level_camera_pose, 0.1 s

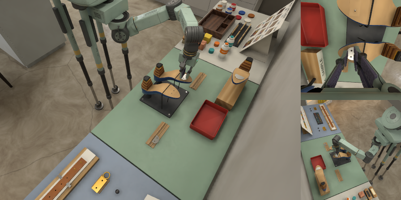R 184 731 684, 0 100 0, -85 0 52, 16. Base. Camera 1732, 0 82 58, 100 0 0
R546683421500600500415500552016 B500500500

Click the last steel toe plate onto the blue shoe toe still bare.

R542676414500600500403500525046
